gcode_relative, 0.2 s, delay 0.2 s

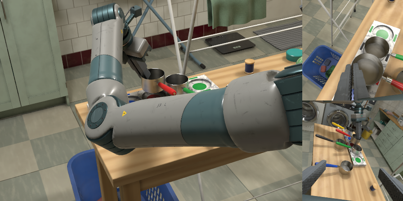R 548 -142 251, 45 74 -51, 89 -35 28, 128. L 790 244 86, 30 -43 -85, -82 -57 0, 5. Camera -361 642 737, 80 -29 -52, -37 -93 -6

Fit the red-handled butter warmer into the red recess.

T2 G91 G1 X0.0 Y0.1 Z0.0 A0.0 B0.0 C0.0 S0.3
